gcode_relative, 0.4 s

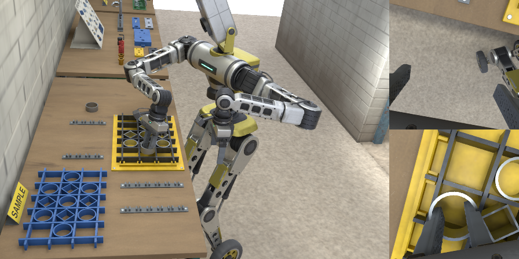R 446 86 60, 25 1 -97, 1 -100 0, 27. L 325 345 151, 0 0 -100, -49 -87 0, 110. Base. Camera 1223 1248 975, -56 -65 -51, -79 61 10

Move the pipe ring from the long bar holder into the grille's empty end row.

T1 G91 G1 X0.6 Y0.1 Z-14.8 A0.0 B0.0 C0.0 S30.8
